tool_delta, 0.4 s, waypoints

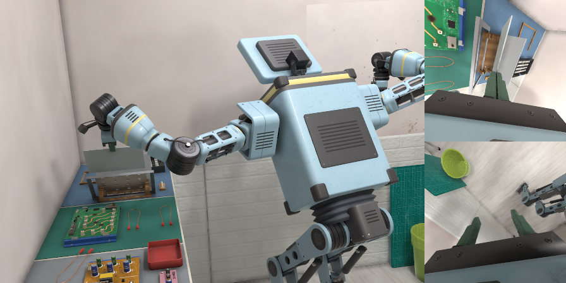R 740 384 2029, 0 100 0, -33 0 -94, 67. L -386 397 1598, -8 81 58, -12 -59 80, 1. Base. Camera 1411, -1 24 97, 100 6 0

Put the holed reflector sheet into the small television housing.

R500500500 L487484507502500500499 B500500500
